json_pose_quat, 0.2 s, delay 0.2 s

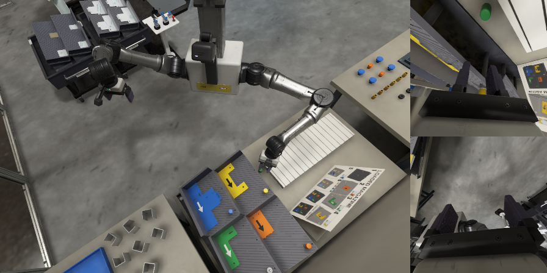R 419 -360 572, 0 0 -100, 0 -100 0, 94. L 515 344 149, 43 -16 -89, 20 98 -8, 35. Base. Camera 954 189 1385, -42 -15 -89, -17 98 -8
{"right": {"position": [0.419, -0.360, 0.572], "rotation": [0.000, -1.000, 0.000, 0.000], "gripper": 0.094}, "left": {"position": [0.515, 0.344, 0.149], "rotation": [0.227, 0.089, 0.968, -0.063], "gripper": 0.035}, "base": [0.000, 0.000, 0.000]}

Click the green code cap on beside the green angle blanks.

{"left": {"position": [0.480, 0.348, 0.083], "rotation": [0.279, 0.225, 0.930, -0.078]}}
